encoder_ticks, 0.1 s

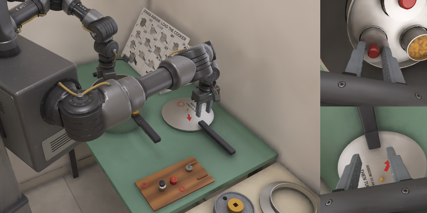R joints 93 14 -126 50 -64 24 59, 670 -269 89, 1 0 -100, -95 31 -1, 42. L joints 101 11 -114 104 -66 5 -32, 485 96 129, 0 0 -100, -55 -83 0, 28. Torso joints 751. Base. Camera -327 -790 988, 63 47 -62, 62 -78 3
3109,2208,619,2617,1324,2319,2715,42,3198,2179,747,3230,1294,2107,1679,28,751,0,0,2048

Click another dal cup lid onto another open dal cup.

3108,2208,619,2617,1324,2319,2715,42,3197,2178,747,3229,1294,2107,1679,28,751,0,0,2048
